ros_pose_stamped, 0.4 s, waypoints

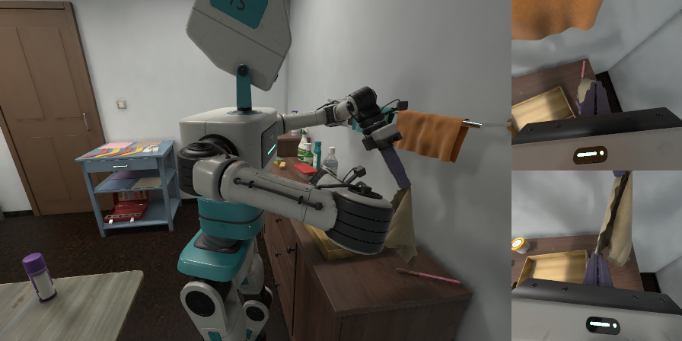R 475 68 162, 68 36 -64, 30 -93 -21, 2. L 515 42 315, 50 -22 -84, 13 -94 32, 2. Base. Camera 291 -664 588, -26 90 -35, 96 27 -2
right_pose: {position: {x: 0.4748, y: 0.0682, z: 0.1625}, orientation: {x: -0.900, y: -0.096, z: -0.395, w: 0.159}}
right_gripper: {position: 0.0017}
left_pose: {position: {x: 0.5155, y: 0.0417, z: 0.3151}, orientation: {x: 0.953, y: 0.107, z: 0.245, w: 0.142}}
left_gripper: {position: 0.0018}
base: {forward: 0.0000, left: 0.0000, turn_left: 0.000}

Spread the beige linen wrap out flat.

right_pose: {position: {x: 0.4747, y: 0.0681, z: 0.1627}, orientation: {x: -0.900, y: -0.096, z: -0.395, w: 0.159}}
right_gripper: {position: 0.0000}
left_gripper: {position: 0.0008}
